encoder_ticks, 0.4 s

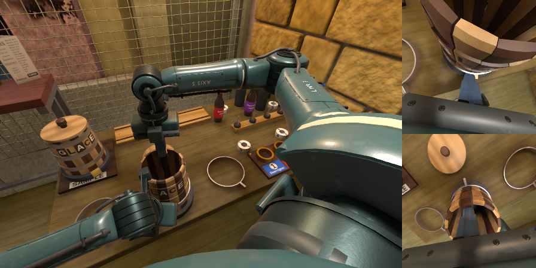R joints 89 53 -90 112 -91 89 95, 425 -216 1046, 0 0 -100, -59 -81 0, 0. L joints 66 3 -98 107 41 -76 64, 334 -134 932, 31 -31 -90, -71 -71 0, 0. Torso joints 487. Base. Head -43 41. Camera 91 -58 1422, 55 -51 -66, -68 -73 0
3060,2648,1023,3323,1012,3065,3132,0,2801,2080,935,3262,2519,1178,2775,0,487,0,0,2048,1559,2517

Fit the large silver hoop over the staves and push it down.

3083,2647,1041,3333,1037,3093,3143,0,2803,2079,938,3262,2522,1176,2774,0,487,0,0,2048,1560,2517
